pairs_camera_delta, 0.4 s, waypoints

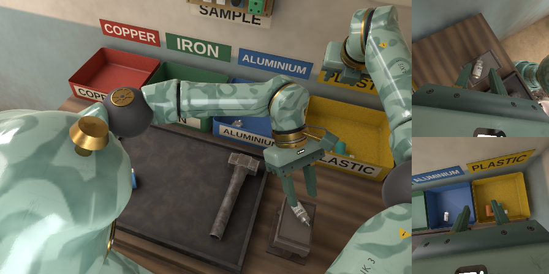R 316 -138 717, 16 19 97, 96 22 -20, 48. L 200 122 636, 26 92 29, -89 34 -30, 40. Base. Camera 711, 0 -65 -76

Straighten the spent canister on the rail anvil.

R: position x=+0 y=+0 z=+0 | L: position x=+6 y=+35 z=+32 rotation rx=+0.3 ry=+0.3 rz=+0.3 grip=-4 | base forward=+0 left=+0 turn_left=+0.0
